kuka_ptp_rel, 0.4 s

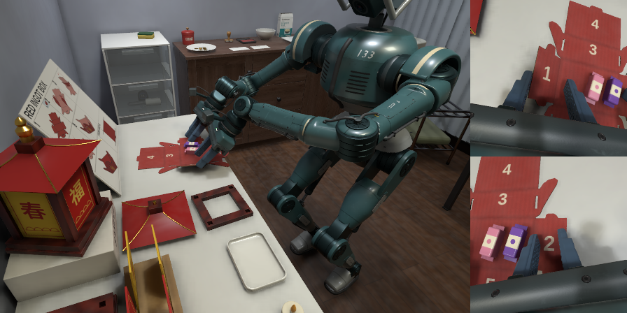R joints 33 40 -35 113 -156 84 48, 540 -244 17, 65 -7 -76, -12 -99 -1, 27. L joints 78 8 -89 82 -136 63 65, 579 -82 35, 60 -27 -75, -33 -94 6, 47. Torso joints 277. Base. Camera 878 605 534, -44 -71 -55, -86 51 2

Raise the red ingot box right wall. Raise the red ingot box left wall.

R: PTP_REL {A1 0.03, A2 -0.03, A3 -0.03, A4 0.03, A5 -0.04, A6 0.06, A7 0.02}
R: GRIP(26.6)
L: PTP_REL {A1 1.91, A2 -2.34, A3 -0.59, A4 -0.77, A5 1.28, A6 1.69, A7 1.21}
L: GRIP(12.0)
